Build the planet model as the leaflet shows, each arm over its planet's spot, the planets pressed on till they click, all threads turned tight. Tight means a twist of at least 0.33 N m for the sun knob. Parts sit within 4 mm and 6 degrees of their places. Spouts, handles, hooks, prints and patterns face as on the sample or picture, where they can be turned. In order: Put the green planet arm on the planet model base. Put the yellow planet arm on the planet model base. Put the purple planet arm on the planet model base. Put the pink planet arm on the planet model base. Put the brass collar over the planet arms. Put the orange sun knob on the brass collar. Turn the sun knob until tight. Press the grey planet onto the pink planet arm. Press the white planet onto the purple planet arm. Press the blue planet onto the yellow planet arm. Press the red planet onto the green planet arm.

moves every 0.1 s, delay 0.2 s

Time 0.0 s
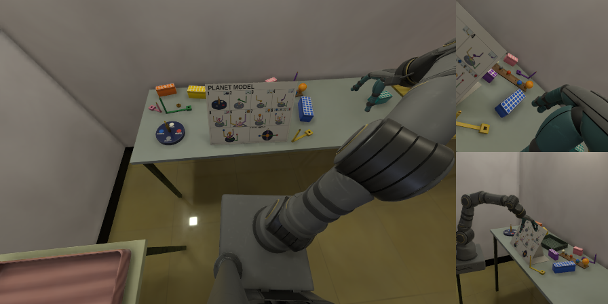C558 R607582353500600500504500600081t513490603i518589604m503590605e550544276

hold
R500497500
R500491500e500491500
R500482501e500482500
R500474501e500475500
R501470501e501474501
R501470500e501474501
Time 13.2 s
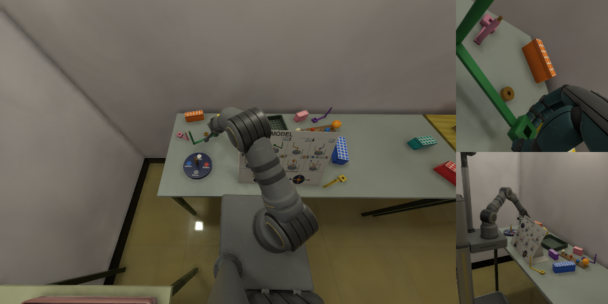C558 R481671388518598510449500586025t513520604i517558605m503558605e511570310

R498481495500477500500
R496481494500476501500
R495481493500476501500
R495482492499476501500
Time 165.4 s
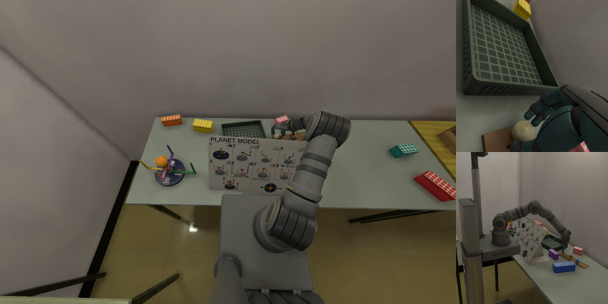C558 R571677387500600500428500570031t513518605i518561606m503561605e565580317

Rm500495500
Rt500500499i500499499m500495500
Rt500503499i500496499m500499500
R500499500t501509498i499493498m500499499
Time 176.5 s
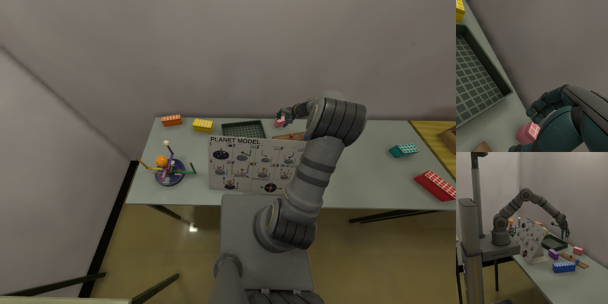C558 R572650388499600499468500595043t513511605i518567605m503567605e553559305

R565521501501506500500
R564523499500506499500
R560526498500506499500
R554528497500506499500
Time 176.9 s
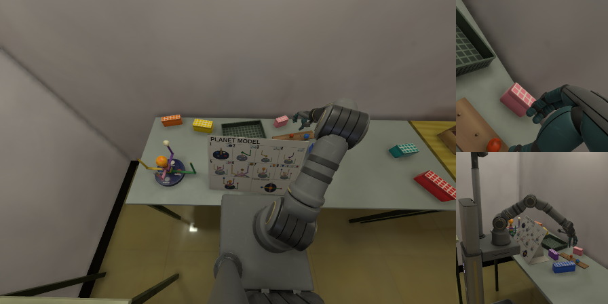C558 R596657388499600500475500597043t513511605i518567605m503567605e564568310

R539525498
R524519498501503499500
R510511499
R504504500
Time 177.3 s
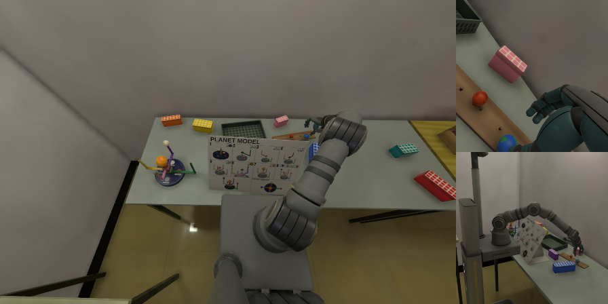C558 R613666387499600499481500598043t513511605i518567605m503567605e573581312

hold
hold
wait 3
R498500500
hold
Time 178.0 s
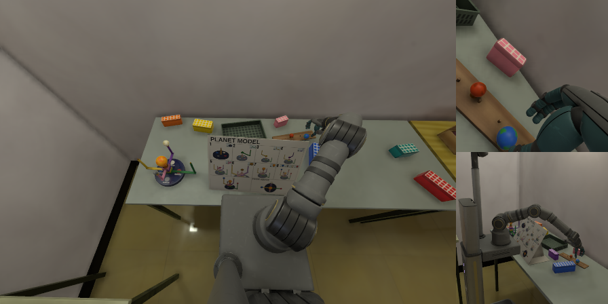C558 R615668387500600500483500598043t513511605i518567605m503567605e575583312

hold
hold
hold
R500506500e498504503
R500512500
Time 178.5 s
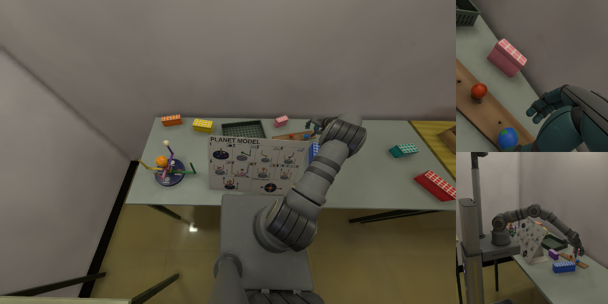C558 R615668387500600500482500598043t513511605i518567605m503567605e575583312

R500518500
R501519500
R500517499
R500512500
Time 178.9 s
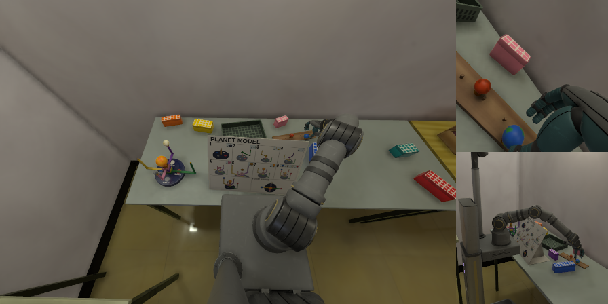C558 R615672387500600500482500598043t513511605i518567605m503567605e575585313

hold
R500502500
hold
hold
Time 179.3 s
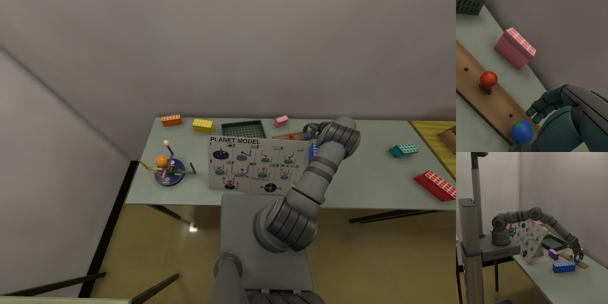C558 R615676387500600500483500598043t513511605i518567605m503567605e576588314

R500501500t500505500i500495500m500495500
hold
Rt500505500i500495500m500495500
Rt500505500i500495500m500495500
Rt500505500i500496500m500495500
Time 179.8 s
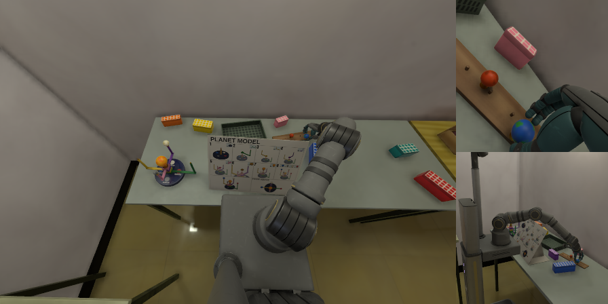C558 R615677387500600500482500598035t513515605i518563605m503563605e576588314

Ri500496500m500495500
Rt500505500i500496500m500495500
Rt500502500i500496500m500495500
Rt499500500i500498500m500501500
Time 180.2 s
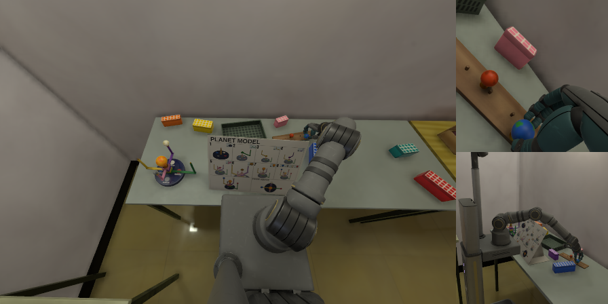C558 R615677387500600500482500598026t513519605i518558605m503557605e576588314

Rt500506498i500498499m500499499
R500498500t501512497i500495499m500498499
R499494500t501516496i499493498m500495498
R497487500t501514497i499492498
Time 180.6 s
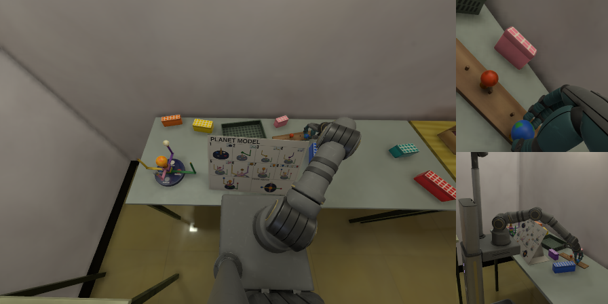C558 R615677387500600500482500598024t513520605i518557605m503557605e576588314

R493479500500499501500i499491498m501494498
R483472499500497501500
R473466499500496500500
R464465499499495500500
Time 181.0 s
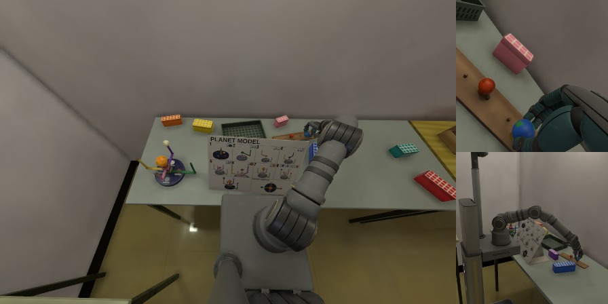C558 R613672386500600500482500598022t513522604i517557605m503556605e575585313

R460468499499495500500
R466476499499496500500
R475484499500497500500
R487492499
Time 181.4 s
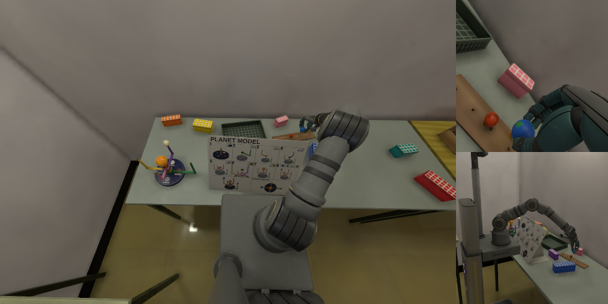C558 R601660386500600500476500597022t513522605i517557605m504556605e569573311

hold
R499499500
hold
hold
